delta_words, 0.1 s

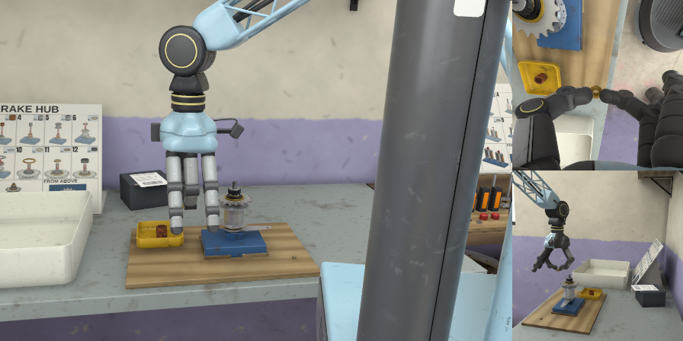R -115 300 811, 0 100 0, 25 0 -97, 9, tips 0 -19 159, 30 105 172, 0 13 160, -30 108 170. Camera 453, 1 27 96, 100 -4 0

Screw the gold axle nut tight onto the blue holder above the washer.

R right 24 up 33 away 33 ccw 8 close 9t500506496i500495502m500490495r500495503
